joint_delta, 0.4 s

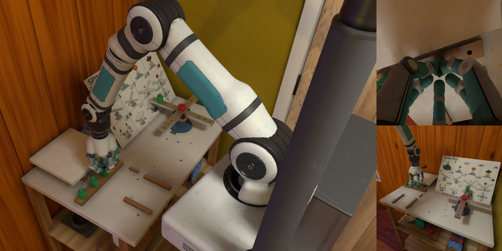R joints -5 49 103 1 28 159, 578 46 61, 0 0 -100, -90 -43 0, 19, tips 0 -18 147, 17 -5 146, 10 14 146, -10 14 146, -17 -5 146. Torso joints 781. Base. Camera -114 534 952, 44 -62 -65, -78 -62 7

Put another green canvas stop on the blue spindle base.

R501506499500494499501t500501500i500500500m500500500r500500500l500500500 B500500500
